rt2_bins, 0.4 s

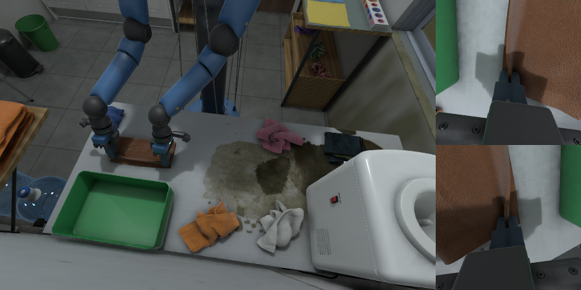R 543 -318 774, 37 0 -93, 93 -1 37, 4. L 543 -93 776, 37 0 -93, -93 1 -37, 3. Base. Camera 823 145 1540, -45 -5 -89, -14 99 2

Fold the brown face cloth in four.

0 128 128 128 128 128 128 254 125 128 129 128 128 128 255 128 128 128
